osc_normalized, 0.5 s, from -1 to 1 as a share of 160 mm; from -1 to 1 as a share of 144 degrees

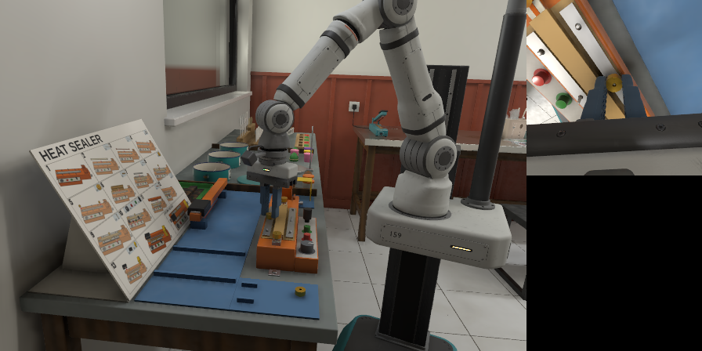R 396 -307 879, 0 0 -100, -9 -100 0, 18. Base. Camera 1154 49 1201, -86 -43 -27, -45 89 3

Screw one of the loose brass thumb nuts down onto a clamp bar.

[0.000, 0.000, -0.002, 0.000, 0.000, -0.129, 0.99, 0.000, 0.000, 0.000]
